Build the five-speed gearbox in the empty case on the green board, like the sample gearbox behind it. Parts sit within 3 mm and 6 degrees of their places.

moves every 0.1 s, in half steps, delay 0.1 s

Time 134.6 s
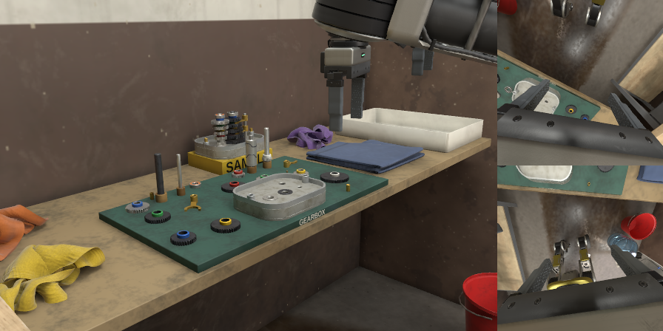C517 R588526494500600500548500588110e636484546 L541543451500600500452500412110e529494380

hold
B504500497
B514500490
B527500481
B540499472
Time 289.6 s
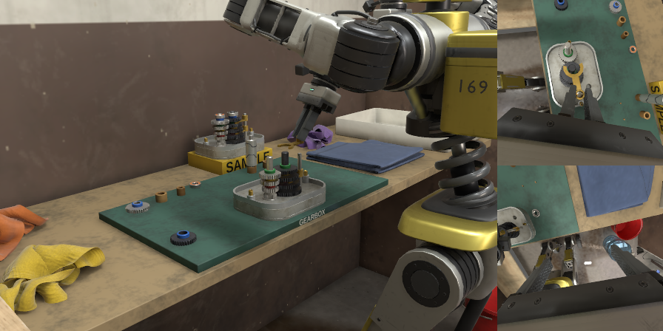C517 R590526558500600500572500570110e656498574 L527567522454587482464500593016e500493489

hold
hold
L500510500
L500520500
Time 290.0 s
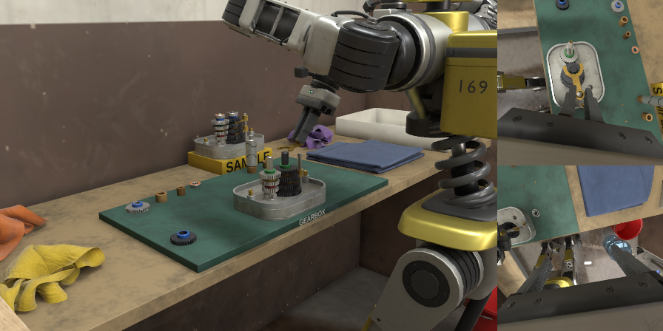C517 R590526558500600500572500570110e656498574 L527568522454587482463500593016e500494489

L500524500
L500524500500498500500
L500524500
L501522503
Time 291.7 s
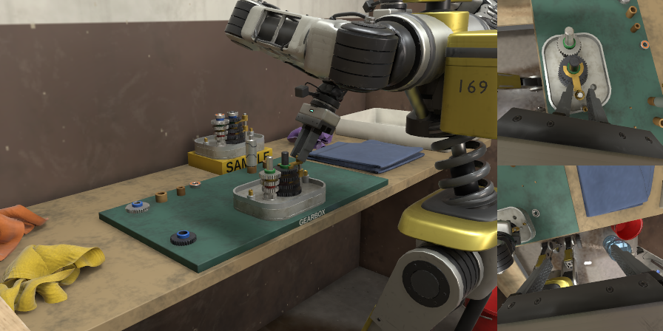C517 R590526558500600500572500570110e656498574 L526579522453586481463500593026e501500492

L498464499
L495452496500502500500
L486448491500502500514
L461454479500506500500
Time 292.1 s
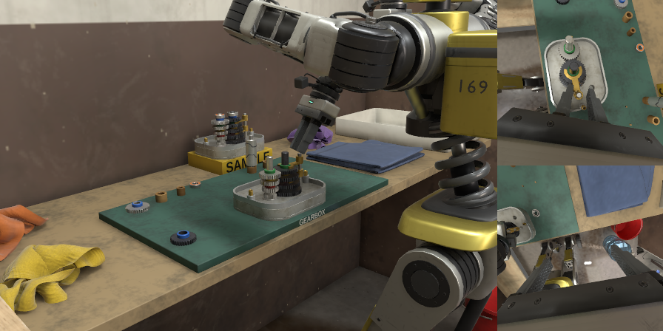C517 R590526558500600500572500570110e656498574 L526572521453587481463500593026e500497490

L437468463500510500500
L420488452500516500500
L415506448500522500500
L414518446500526500500
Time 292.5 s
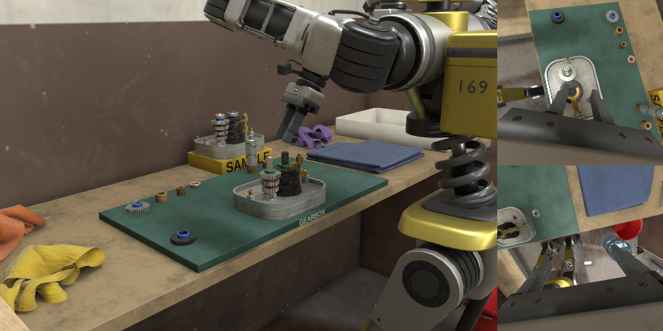C517 R590526558500600500572500570110e656498574 L514565515452587485470500595040e490491479

L416520445500528500500
L417522443499532502500e450498402
L420522440499534502500e457500394
L423522437500534500500e463506383
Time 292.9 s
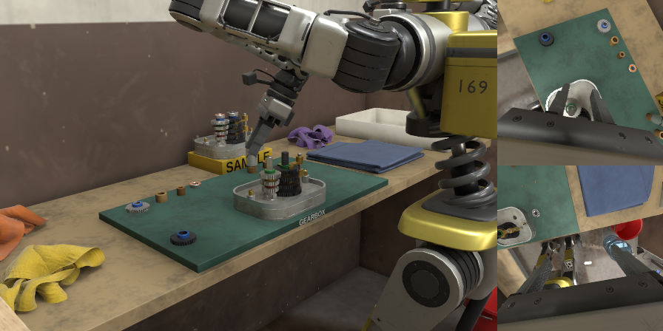C517 R590526558500600500572500570110e656498574 L496569503450587496491499600040e477490460

L427522434498534499500e467524368
L430522431500532500500e473554346
L434524426500532500500e490578329
L437524425500528500500e514584328
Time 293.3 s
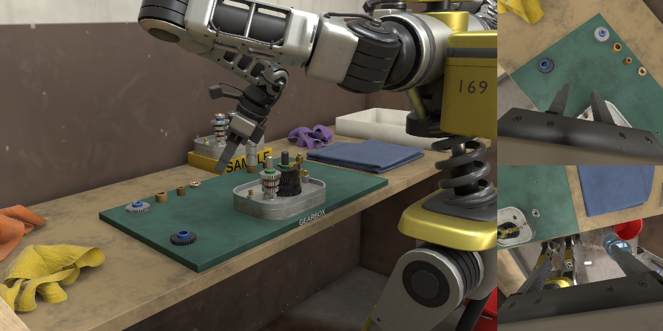C517 R590526558500600500572500570110e656498574 L482573491451587507513500599040e470496431

L439528423499526502500e538578337
L440538426499520502500e551560361
L445546432499516502500
L459552450499510502500
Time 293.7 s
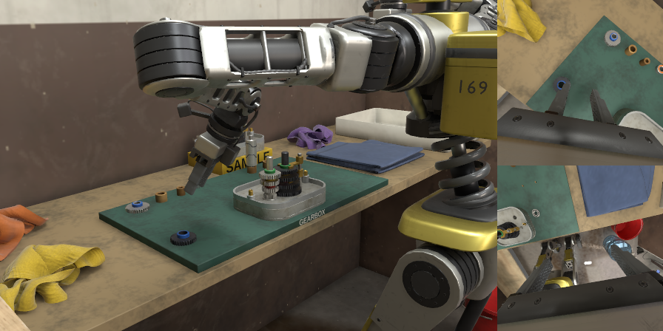C517 R590526558500600500572500570110e656498574 L469579475453587517533500594040e476512397

L477550470500506500500
L490534488
L497518497
hold
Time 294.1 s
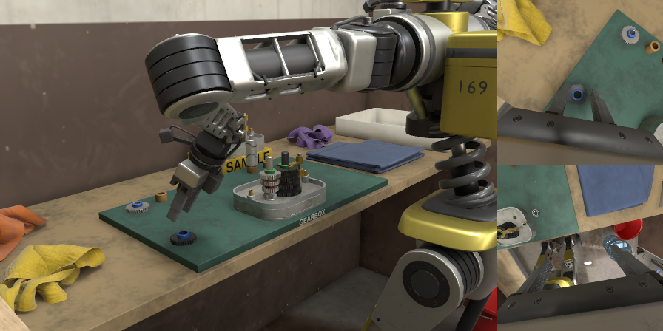C517 R590526558500600500572500570110e656498574 L462590466454587520539500592040e481515389

hold
hold
L500512500
L502526501
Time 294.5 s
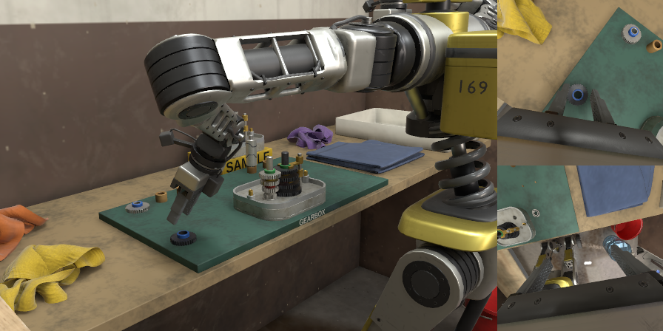C517 R590526558500600500572500570110e656498574 L462591466454587520539500592040e481515389

L504536500
L503536499
L503528499e496512509
L500516500e499510502
